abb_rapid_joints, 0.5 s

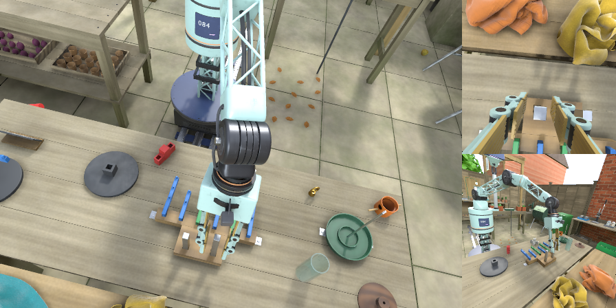R joints -15 68 45 -7 49 22, 1169 277 921, 32 -1 -95, -5 -100 0, 46. Torso joints 159. Base. Camera 1386 271 1679, -56 -1 -83, -20 97 12
MoveAbsJ [-15.3,68.1,45.4,-7.3,48.8,21.9], vmax, fine, tool0;
g_MoveTo 45.5;
Set_torso [159.2];
Set_base [0.0,0.0,0.0];

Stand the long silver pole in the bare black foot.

MoveAbsJ [-15.3,68.1,45.4,-7.3,48.9,21.9], vmax, fine, tool0;
g_MoveTo 0.0;
Set_base [0.1,0.0,0.0];
